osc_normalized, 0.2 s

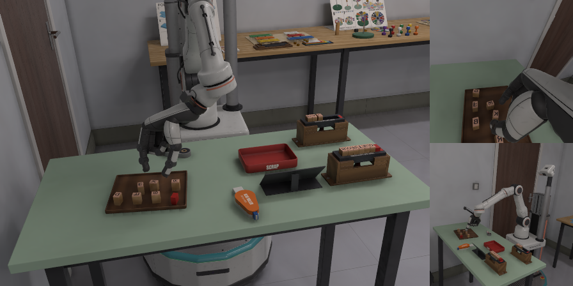R 609 -154 74, 32 -23 -92, -58 -81 0, 25, tips 21 34 177, 21 99 178, 9 61 105, -14 57 94, -30 55 85. Camera 1561 -75 610, -89 8 -45, 11 99 -5

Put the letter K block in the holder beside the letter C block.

[0.004, 0.008, -0.008, 0.000, 0.004, 0.172, 0.65, 0.000, 0.000, 0.000, 0.000, 0.000, 0.000, 0.000, 0.000, 0.000, 0.000, 0.000, 0.000, 0.000, 0.000, 0.000]
